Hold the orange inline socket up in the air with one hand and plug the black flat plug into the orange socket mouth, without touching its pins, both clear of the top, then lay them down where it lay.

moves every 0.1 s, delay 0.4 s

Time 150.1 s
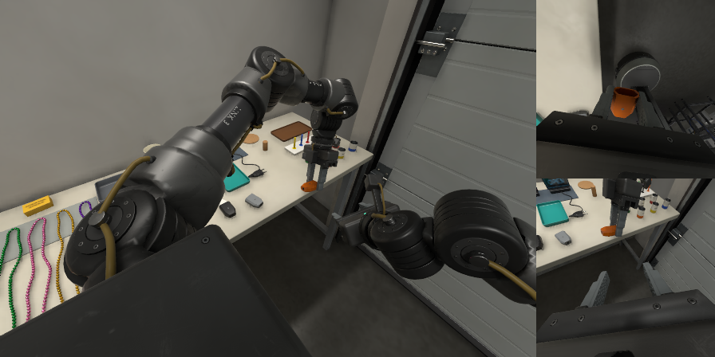C541 R548606342498562579593473524060e603572255 L537625383492591460555471422039e497539373

L505497486495481502500
L506497486494480502500
L506497486494480502500
L506497486495481502500
L506497485495481502500
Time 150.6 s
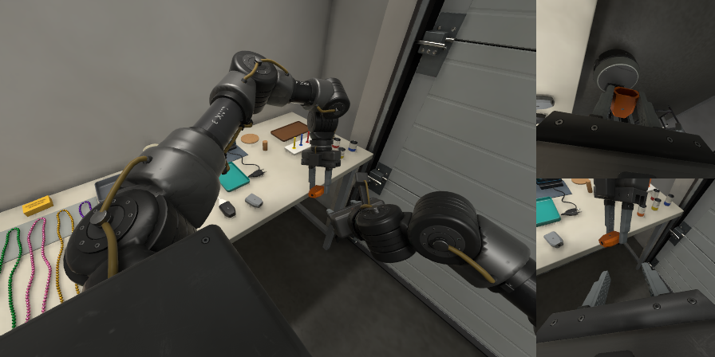C541 R547611349499562578593473523056e599575257 L540624376503587451579468448039e488541376

L507496485495481502500
L507496485495481502500
L507496485495481502500
L507496486495482502500
L506497487495484502500
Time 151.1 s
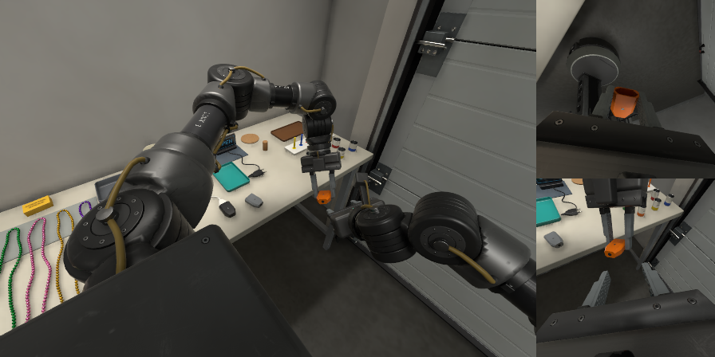C541 R548611349498562578593473523056e599576257 L543622369518583447593468481039e475548379

L505498489496487501500
L503498492497490501500
L502498495
L501499498
hold
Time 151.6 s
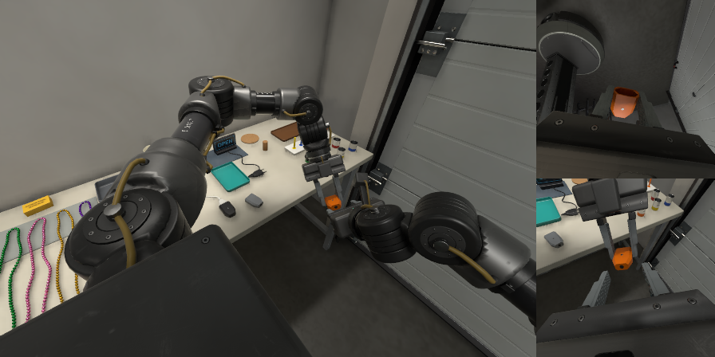C541 R548611349498562578593473524056e599576257 L547621361531579448595472514039e465553380

hold
hold
R500505507
R500511513
R500513516
